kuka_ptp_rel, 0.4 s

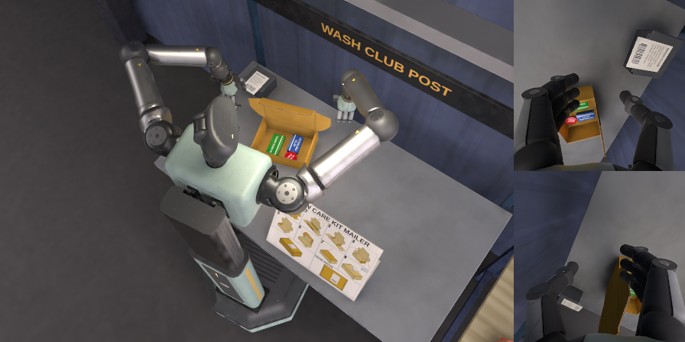R joints 107 32 -124 88 -53 13 -54, 629 -180 202, 15 16 -98, -91 -37 -20, 64, tips 0 -42 145, 23 39 147, 0 40 147, -23 39 146. L joints 110 53 -124 116 -58 -3 -34, 516 257 194, 19 -11 -98, 98 -4 19, 61, tips 0 41 145, 23 -39 147, 0 -38 146, -23 -38 147. Torso joints 819. Base. Camera -398 -545 1864, 34 30 -89, 48 -87 -11

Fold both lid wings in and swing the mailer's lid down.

R: PTP_REL {A1 0.30, A2 0.11, A3 0.10, A4 0.46, A5 -0.20, A6 -0.11, A7 0.25}
R: GRIP(63.8)
L: PTP_REL {A1 0.04, A2 -4.86, A3 0.62, A4 -8.32, A5 0.36, A6 4.52, A7 -4.75}
L: GRIP(61.3)
SET_torso({t1 -1.5})
